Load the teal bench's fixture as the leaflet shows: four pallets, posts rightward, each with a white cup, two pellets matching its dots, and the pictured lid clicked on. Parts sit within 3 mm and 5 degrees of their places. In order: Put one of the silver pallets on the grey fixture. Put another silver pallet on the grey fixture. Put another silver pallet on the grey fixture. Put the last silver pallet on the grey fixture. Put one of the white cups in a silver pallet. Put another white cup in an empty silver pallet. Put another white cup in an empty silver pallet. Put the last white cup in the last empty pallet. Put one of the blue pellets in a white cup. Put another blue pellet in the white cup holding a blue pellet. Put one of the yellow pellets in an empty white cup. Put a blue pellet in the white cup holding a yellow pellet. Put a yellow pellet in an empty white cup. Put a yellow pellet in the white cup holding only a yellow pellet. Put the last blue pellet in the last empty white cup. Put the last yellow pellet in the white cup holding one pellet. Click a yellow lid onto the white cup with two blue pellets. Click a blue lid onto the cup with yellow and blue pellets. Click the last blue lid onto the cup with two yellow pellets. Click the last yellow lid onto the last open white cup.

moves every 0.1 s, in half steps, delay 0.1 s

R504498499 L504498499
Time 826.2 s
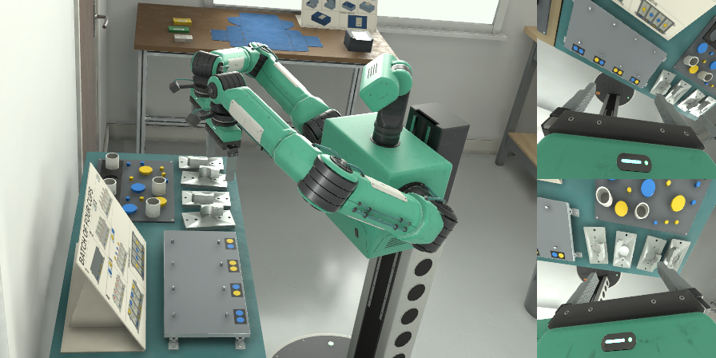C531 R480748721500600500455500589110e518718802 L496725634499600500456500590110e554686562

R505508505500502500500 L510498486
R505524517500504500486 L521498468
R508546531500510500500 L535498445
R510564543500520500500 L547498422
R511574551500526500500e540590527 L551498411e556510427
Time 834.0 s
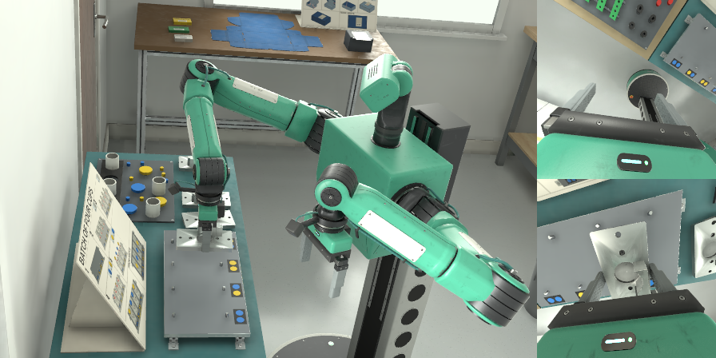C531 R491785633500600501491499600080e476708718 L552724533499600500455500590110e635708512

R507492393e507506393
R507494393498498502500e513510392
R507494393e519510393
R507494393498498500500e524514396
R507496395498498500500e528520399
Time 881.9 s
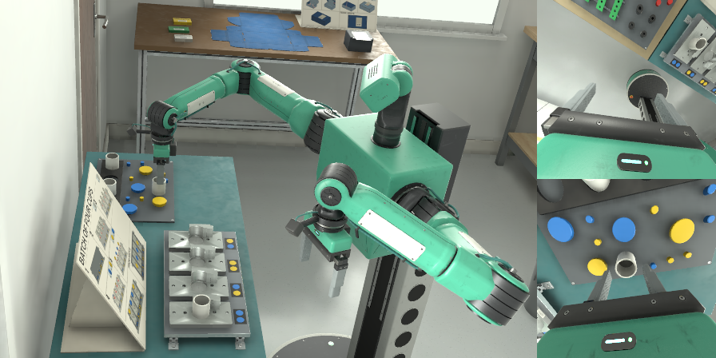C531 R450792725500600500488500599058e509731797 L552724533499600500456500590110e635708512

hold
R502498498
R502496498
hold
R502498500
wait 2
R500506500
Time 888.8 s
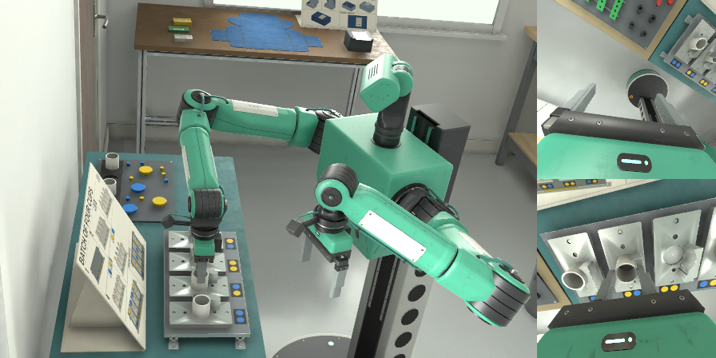C531 R490787604500600500488500599040e477717695 L553724533499600500455500590110e635708512

hold
hold
hold
R500486502
R501464504
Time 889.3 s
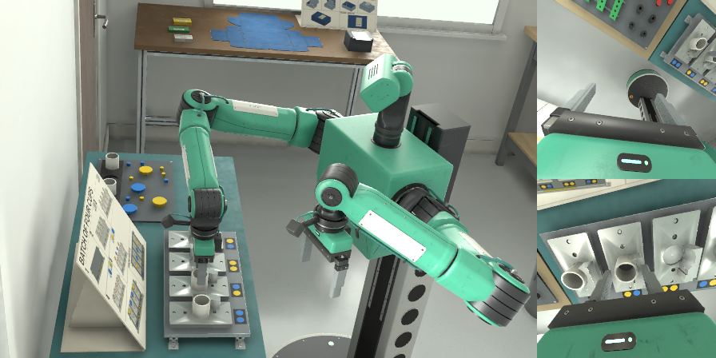C531 R490786604500600500488500599054e477717695 L553724533499600500456500590110e635708512

R492454524
R476458557
R462470582500500500503
R456488593e491494585
R454502596e494500591
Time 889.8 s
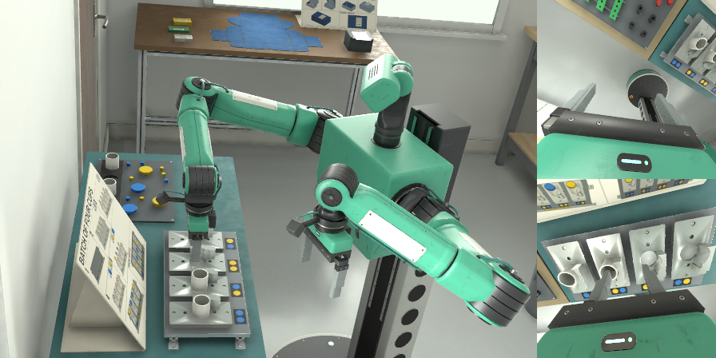C531 R483777620500600500488500599057e475712712 L553724533499600500456500590110e635708512

R456504595e496510592
R456504595e502508587
R454504596
R454504596
R455504598
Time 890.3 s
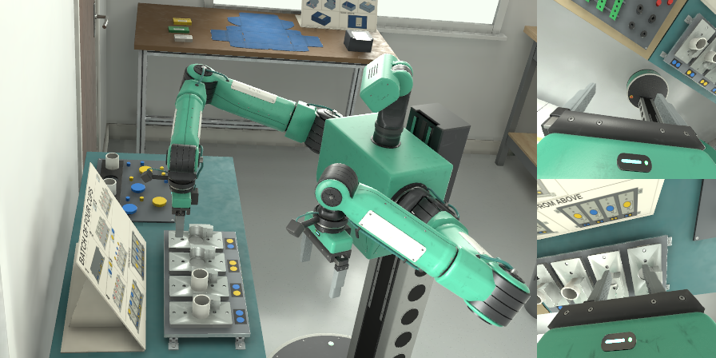C531 R470779646500600500488500599057e476715739 L553724533499600500455500590110e635708512

R456504595
R456504593
R452504594e525508573
R447504591
R443504588
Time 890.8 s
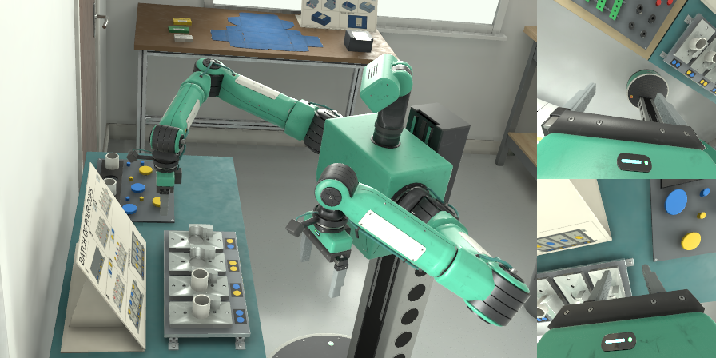C531 R456780672500600500488500599057e483719761 L553724533499600500455500590110e635708512

R440506584
R435504581
R431504578e516508530
R428504576e509504517
R425504570
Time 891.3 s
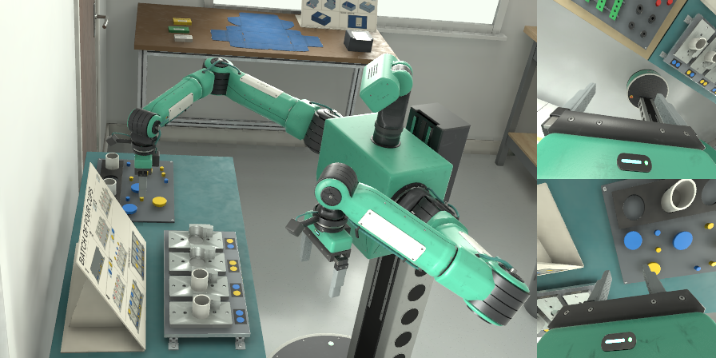C531 R437782695500600500488500599057e488722772 L552724533499600500455500590110e635708512

R423504569
R423504567
R426508564
R432518559
R447528546
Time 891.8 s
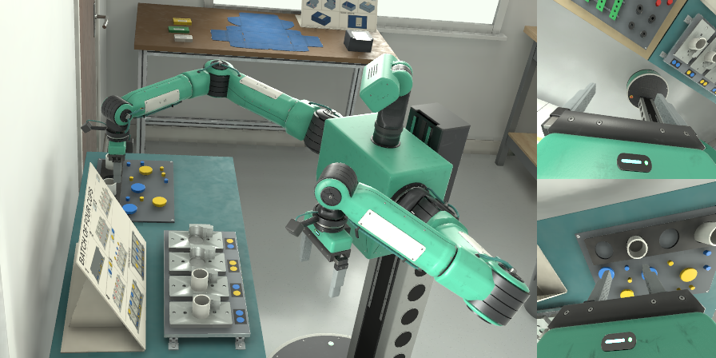C531 R416785713501600499488501599057e488725772 L552724533499600500456500590110e635708512

R472538525e492508487
R490530510
R498512502
hold
hold
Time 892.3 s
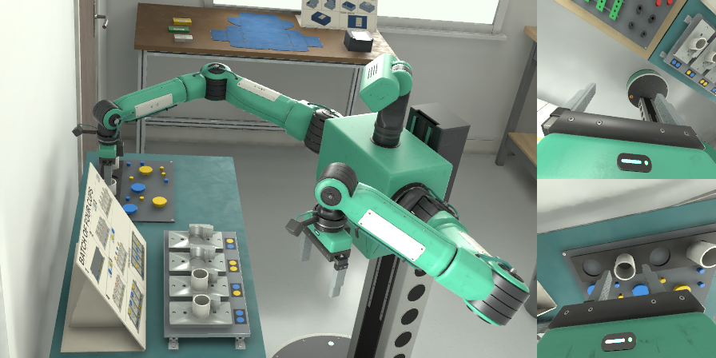C531 R412791716500600500488500599057e487727771 L552724533499600500456500590110e635708512

hold
hold
hold
R502498498
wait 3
R506506499
R508512497
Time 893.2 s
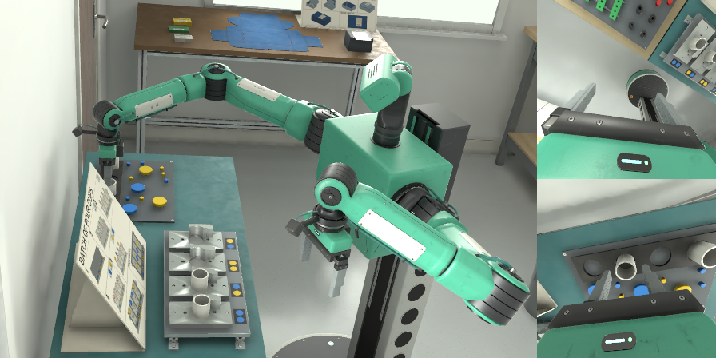C531 R412792716500600500488500599057e487727771 L552724533499600500455500590110e635708512

R506514499
R502512500
R502506500
R502500500
R502498502500500502460
